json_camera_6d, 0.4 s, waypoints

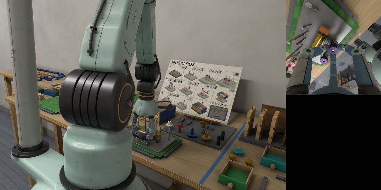R 10 153 859, -2 95 30, -52 25 -82, 22, tips 0 -21 147, 17 10 147, -15 8 147. Base. Camera 466, 1 -95 -30
{"arm": {"position": [0.010, 0.153, 0.859], "rotation": [0.852, 0.175, -0.494, -0.524, 0.247, -0.815], "gripper": 0.022, "thumb": [0.000, -0.021, 0.147], "index": [0.017, 0.010, 0.147], "middle": [-0.015, 0.008, 0.147]}, "base": [0.000, 0.000, 0.000]}

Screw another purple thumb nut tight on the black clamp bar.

{"arm": {"position": [0.010, 0.154, 0.859], "rotation": [0.264, 0.293, -0.919, -0.964, 0.061, -0.258], "gripper": 0.004, "thumb": [0.000, -0.003, 0.140], "index": [-0.002, 0.000, 0.136], "middle": [0.002, -0.002, 0.136]}, "base": [0.000, 0.000, 0.000]}
